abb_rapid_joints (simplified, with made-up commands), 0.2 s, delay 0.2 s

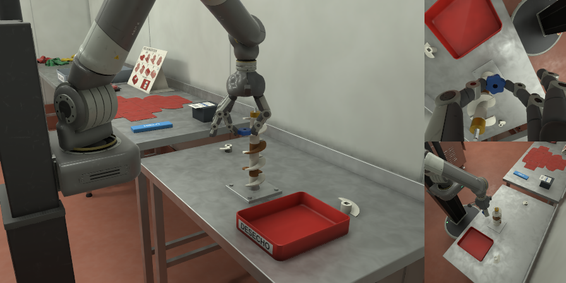R joints 62 31 71 117 -53 68 -137, 512 -24 254, 0 0 -100, -82 57 1, 34, tips 0 -30 175, 30 94 176, 0 28 178, -30 94 176. Torso joints 742. Camera -142 -956 610, 47 82 -33, 86 -50 -1
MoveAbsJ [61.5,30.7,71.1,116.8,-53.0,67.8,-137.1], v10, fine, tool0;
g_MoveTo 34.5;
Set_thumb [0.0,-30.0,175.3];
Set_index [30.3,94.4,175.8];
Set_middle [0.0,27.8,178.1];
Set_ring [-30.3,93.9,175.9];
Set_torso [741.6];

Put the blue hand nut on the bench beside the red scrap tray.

MoveAbsJ [60.0,35.9,62.6,125.8,-59.8,54.2,-131.5], v300, fine, tool0;
g_MoveTo 20.0;
Set_thumb [0.0,-3.1,165.3];
Set_middle [0.0,-13.8,158.9];
Set_ring [-30.3,94.0,175.9];
